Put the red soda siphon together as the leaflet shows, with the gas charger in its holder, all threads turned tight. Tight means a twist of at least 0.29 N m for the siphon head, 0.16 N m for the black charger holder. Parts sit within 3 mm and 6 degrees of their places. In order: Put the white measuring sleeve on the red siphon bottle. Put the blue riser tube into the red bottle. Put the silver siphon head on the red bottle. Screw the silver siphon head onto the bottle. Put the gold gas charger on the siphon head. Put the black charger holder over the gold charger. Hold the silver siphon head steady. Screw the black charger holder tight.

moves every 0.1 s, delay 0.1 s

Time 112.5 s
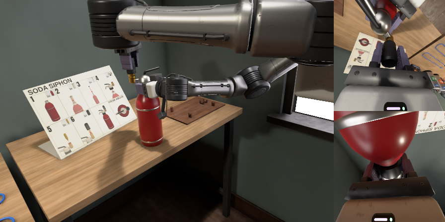C524 R475565472434514574426500433052e579570472 L466546467499600500449500414033e474502386

L500500501500554500500
L500500500500554500500
L500500500500554500500
L500500501500554500500e500500501
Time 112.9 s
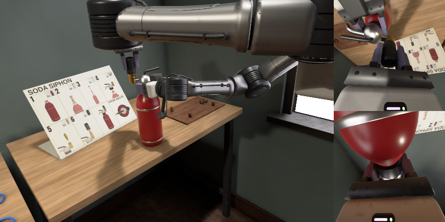C524 R475565472434513574426500433052e579569472 L466546467500600501402500478033e474503385

L500500501500554500500
L500500501500554500500
R500500500 L500500500500554500500
L500500500500554500500e501499501
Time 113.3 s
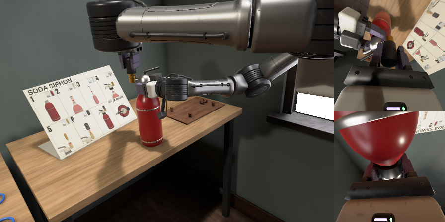C524 R475565472434513574426500433052e579568472 L466546467501600501417500556033e474503386

Re500503501 L500500500500554500500
L500500500500554500500
L501500500500554500500
L500500500500554500500
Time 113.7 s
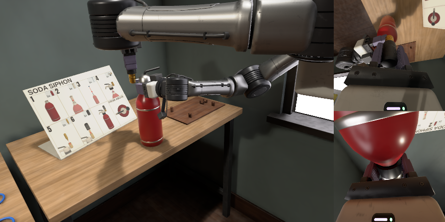C524 R475565472434513573426500433052e579569472 L466546467501600500485500599033e474503386

L500500500500554500500
L500500500500554500500
L500500500500554500500e500499500
Re500500501 L500500500500552500500
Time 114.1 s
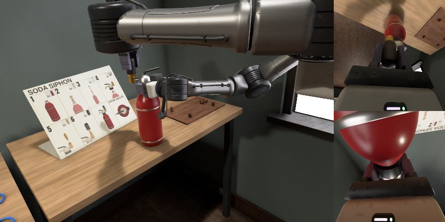C524 R475565472433513573426500433052e579569472 L466546467501600499561500579033e474505386

L500500500500545500500e500498500
L500500500500535500511
L500500500500521500500
L499500500500510500500
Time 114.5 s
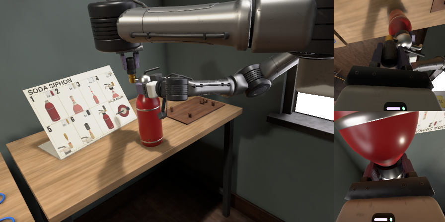C524 R475565472433513573426500433052e579568472 L466546467500600499596500529033e475504386

hold
hold
L500499500500500500500
hold
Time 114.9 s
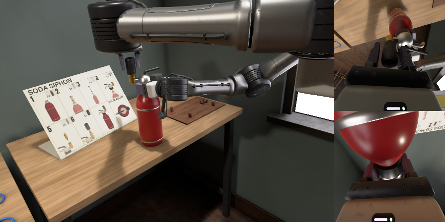C524 R475565472433513573426500433052e579568472 L466546467500600499597500525044e475504386

hold
hold
L500500501500487500500
L501500501500473500500
L501500500500460500500
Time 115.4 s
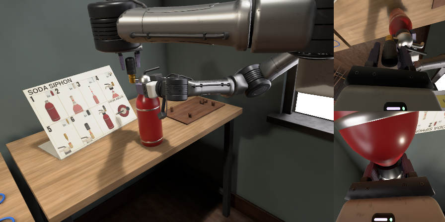C524 R475565472433513573426500433052e579568472 L466546467500600499595500532044e475504386

L500500500500451500500e500498499
L500501500500447500500
L500500500500447500500
L500500500500447500500
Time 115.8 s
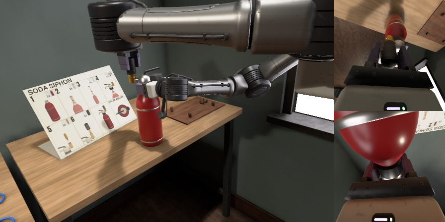C524 R475565472433513573426500433052e579569472 L466546467501600499553500585044e475504386

L500500500500446500500e499499499
Re501498500 L500500500500446500500
L500500501500446500500e500499499
L500501500500446500500
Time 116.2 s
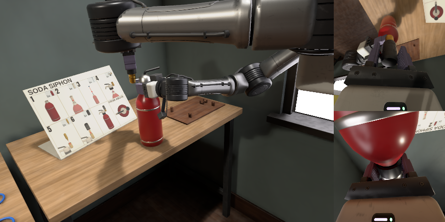C524 R475565472433513573426500433052e580567472 L466546467501600500475500597044e474504386

L500498501500446500500
L500501500500446500500e500498500
L501500500500446500500
L500499500500446500500
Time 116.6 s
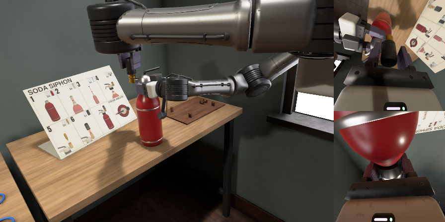C524 R475565472433513573426500433052e579569472 L466546467500600501412500548044e474504386

L500500500500446500500
L500501500500446500500e500497501
L500500500500447500500
L500499500500447500500
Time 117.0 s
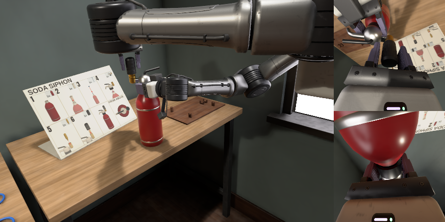C524 R475565472433513573426500433052e579569472 L466546467500600501405500468044e474504386

L500500500500446499500
L500500500500446500500e500500500
L500501500500446500500
Re501499499 L500500501500446500500e500498500
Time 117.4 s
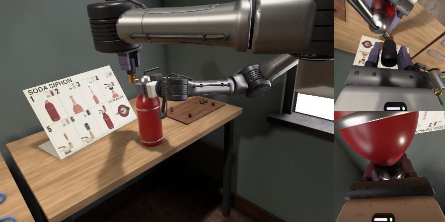C524 R475565472433513573426500433052e579568472 L466546467499600500458500409044e474504386

L500501500500446500500
L500499500500446500500
Re500501500 L500500500500447500500e500498500
L500500501500447500500
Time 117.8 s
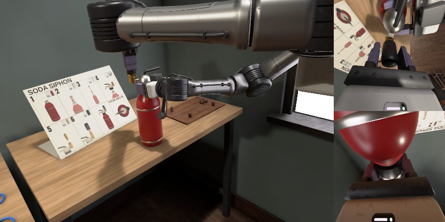C524 R475565472433513573426500433052e580568472 L466546467500600499538500407044e474504386

L500499500500448500500
L500500500500455500500
L500500500500465500483e500499498
L500500500500479500500
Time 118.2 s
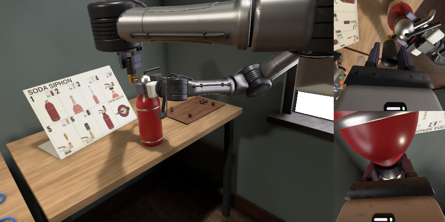C524 R475565472433513573426500433052e580568472 L466546467500600499591500459044e475504386

L500500500500491501500
L500500500500497500500
hold
hold
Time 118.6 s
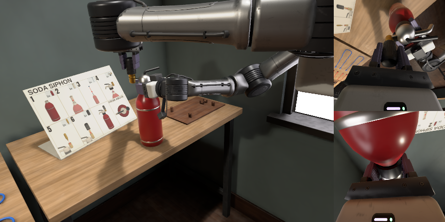C524 R475565472433513573426500433052e580568472 L466546467500600499598500478033e474504386

hold
L500500500500500500490
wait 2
L500500500500513500500
L500500500500527500500
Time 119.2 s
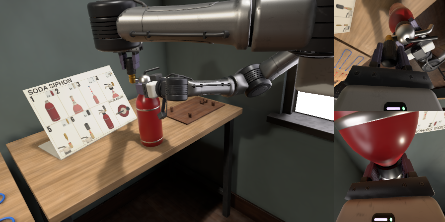C524 R475565472433513573426500433052e580568472 L466546467500600499597500476033e474504386

L500500500500539500500
Re500501500 L500500501500549500500e500498500
L499500501500553500500
L500500500500554500500
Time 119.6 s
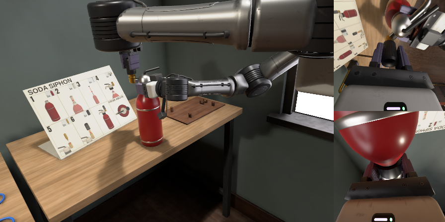C524 R475565472433513573426500433052e580568472 L466546467499600499563500423033e474504386

L500500500500554500500
Re500501500 L500500500500554500500e500498499
L500500501500554500500
L500500500500554500500
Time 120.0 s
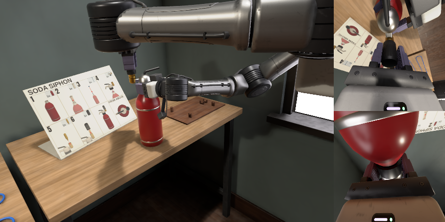C524 R475565472433513573426500433052e579568472 L466546467499600500487500401033e474504386

L500500500500554500500
Re499500500 L500500500500554500500e500498500
L500500501500554500500
L500500501500554500500
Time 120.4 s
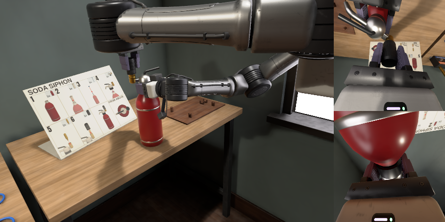C524 R475565472433513573426500433052e579569472 L466546467500600501419500442033e474504385

L500500501500554500500
L500500500500554500500e500499500
L500500500500554500500
L500500500500553500500
